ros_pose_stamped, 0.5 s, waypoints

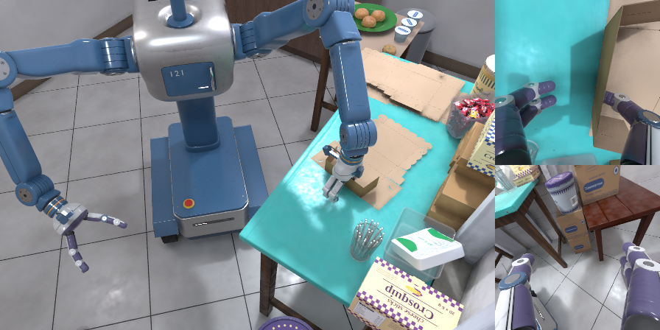R 589 -300 678, 59 65 -48, 63 -74 -24, 126, tips 0 -75 146, 12 74 147, -12 74 147. L 559 386 720, -1 1 -100, -52 85 2, 59, tips 0 38 137, 12 -38 139, -12 -38 138. Camera 1124 27 1618, -61 9 -78, 17 98 -2
right_pose: {position: {x: 0.5895, y: -0.2999, z: 0.6775}, orientation: {x: -0.826, y: -0.238, z: -0.435, w: 0.268}}
right_gripper: {position: 0.1261}
right_thumb: {thumb_x: 0.0000, thumb_y: -0.0749, thumb_z: 0.1456}
right_index: {index_x: 0.0115, index_y: 0.0736, index_z: 0.1467}
right_middle: {middle_x: -0.0115, middle_y: 0.0736, middle_z: 0.1467}
left_pose: {position: {x: 0.5588, y: 0.3859, z: 0.7199}, orientation: {x: 0.271, y: -0.963, z: -0.008, w: 0.003}}
left_gripper: {position: 0.0593}
left_thumb: {thumb_x: 0.0000, thumb_y: 0.0382, thumb_z: 0.1368}
left_index: {index_x: 0.0115, index_y: -0.0384, index_z: 0.1388}
left_middle: {middle_x: -0.0115, middle_y: -0.0380, middle_z: 0.1382}

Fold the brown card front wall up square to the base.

right_pose: {position: {x: 0.5897, y: -0.2999, z: 0.6772}, orientation: {x: -0.825, y: -0.239, z: -0.435, w: 0.268}}
left_pose: {position: {x: 0.5582, y: 0.3881, z: 0.7003}, orientation: {x: 0.270, y: -0.963, z: -0.008, w: 0.002}}
left_gripper: {position: 0.0535}
left_thumb: {thumb_x: 0.0000, thumb_y: 0.0343, thumb_z: 0.1355}
left_index: {index_x: 0.0115, index_y: -0.0348, index_z: 0.1379}
left_middle: {middle_x: -0.0115, middle_y: -0.0347, middle_z: 0.1378}
